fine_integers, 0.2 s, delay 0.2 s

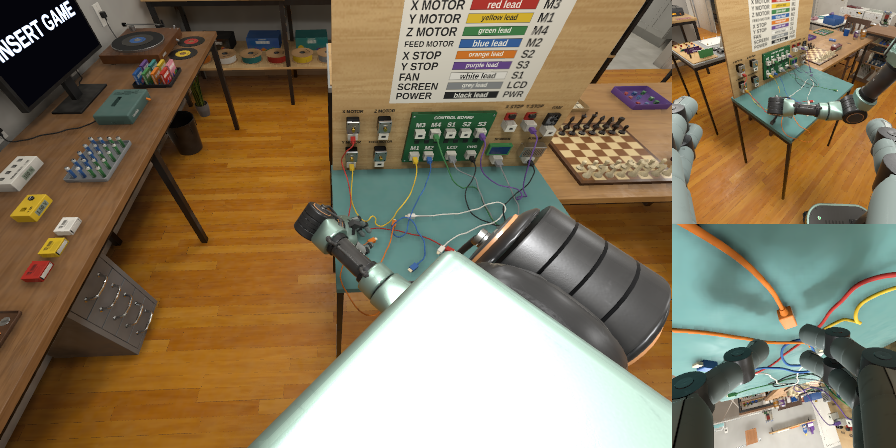R 413 -460 48, -17 -66 -73, 87 -44 20, 23, tips 0 -20 145, 12 20 147, -12 20 147. L 430 128 554, 0 -96 -29, -100 0 0, 126, tips 0 75 145, 12 -74 147, -12 -74 147. Base. Camera 108 -51 746, 45 -43 -78, -68 -73 0
41270,-45958,4787,21880,12316,-6880,2318,0,-2048,14535,1152,1975,14673,-1151,1986,14660,42973,12821,55399,14230,-14205,10535,12610,0,7511,14546,1151,-7406,14655,-1151,-7406,14654,0,0,0

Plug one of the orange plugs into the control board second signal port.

41379,-47732,2424,22794,11030,-7398,2312,0,-2044,14541,1152,2008,14672,-1152,2013,14644,43070,12765,55370,14235,-14198,10522,12610,0,7515,14544,1152,-7409,14652,-1152,-7410,14652,-6,-12,2
